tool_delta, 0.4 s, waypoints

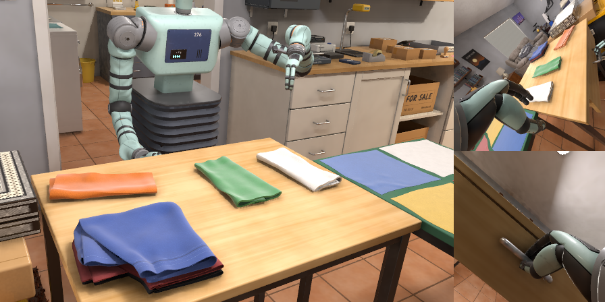R -165 596 1257, 55 52 -65, 27 -85 -45, 5, tips 13 31 103, 15 48 104, 4 49 104. L 229 327 1438, -3 98 -21, 15 21 97, 43, tips 12 -12 105, 18 -67 105, 4 -67 105. Base. Camera 1311, 2 37 93, 100 -6 0

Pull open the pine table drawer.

R501493487500500500495t503525488i502484493m500494497 L500500500500500500499t500500500i500500500m500500500 B500500500
